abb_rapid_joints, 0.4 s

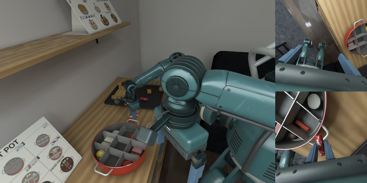R joints 19 111 -37 101 -73 71 -5, 315 -557 113, -1 -1 -100, 5 -100 1, 19. L joints 143 -4 -114 61 -32 97 -123, 414 -52 402, 0 0 -100, 0 -100 0, 110. Torso joints 318. Base. Camera 574 121 725, -35 -78 -52, -90 44 -6
T_ROB_R: MoveAbsJ [19.2,111.2,-37.1,100.5,-73.1,71.3,-5.5], vmax, fine, tool0;
T_ROB_R: g_MoveTo 19.1;
T_ROB_L: MoveAbsJ [143.0,-4.1,-114.2,60.7,-32.1,97.4,-123.4], vmax, fine, tool0;
T_ROB_L: g_MoveTo 110.0;
Set_torso [318.1];
Set_base [0.0,0.0,0.0];

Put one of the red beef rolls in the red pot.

T_ROB_R: MoveAbsJ [11.7,90.1,-10.8,98.4,-90.2,90.8,-4.5], vmax, fine, tool0;
T_ROB_R: g_MoveTo 17.7;
T_ROB_L: MoveAbsJ [143.0,-4.2,-114.2,60.3,-32.0,97.7,-123.5], vmax, fine, tool0;
Set_torso [317.0];
